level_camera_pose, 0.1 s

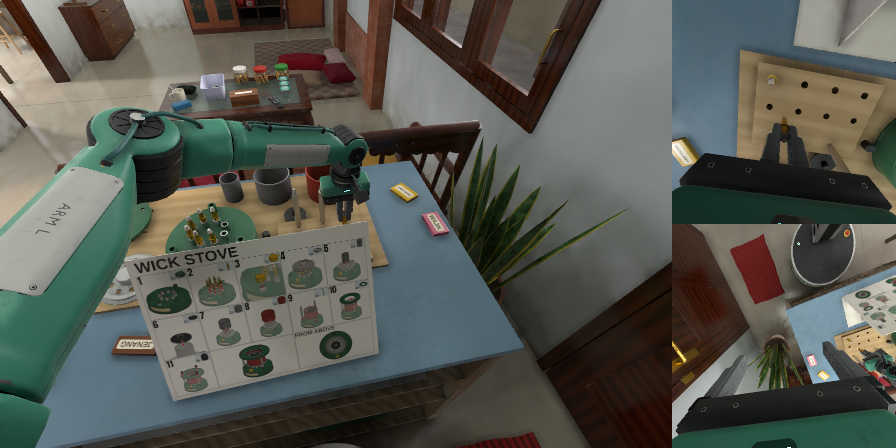R 424 134 255, 0 100 0, -100 0 0, 110. L 20 564 553, 0 100 2, -98 1 -19, 11. Base. Head 0 47. Camera 677, 0 73 68, 100 0 0
R606534314500600500400500500110 L505641388500600502402501481011 B500500500 E500500

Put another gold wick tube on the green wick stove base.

R606533314500600500400500500110 L492636388500600501402501481000
